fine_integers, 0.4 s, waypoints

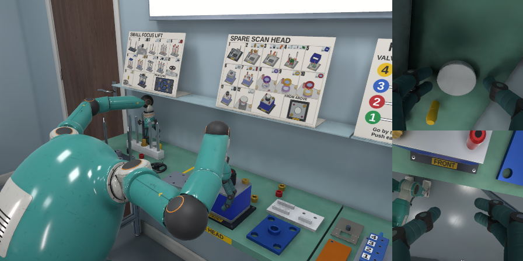R 266 -417 123, 1 0 -100, 26 -96 0, 48, tips 0 -33 145, 12 32 147, -12 32 146. L 635 306 22, 3 -14 -99, 96 27 -1, 72, tips 0 45 145, 12 -44 147, -12 -44 146. Base. Camera -377 -891 651, 71 62 -34, 66 -75 0
26622,-41678,12319,31118,4163,96,4763,0,-3301,14515,1152,3168,14654,-1152,3176,14645,63518,30612,2177,18300,24166,-1368,7192,0,4521,14531,1151,-4361,14666,-1152,-4399,14648,0,0,0

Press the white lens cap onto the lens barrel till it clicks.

26625,-41681,12306,31124,4165,94,4782,0,-3324,14518,1152,3169,14655,-1151,3147,14646,63485,30402,1670,18633,24603,-670,7077,0,4334,14531,1151,-4181,14655,-1151,-4213,14648,-1,-13,0
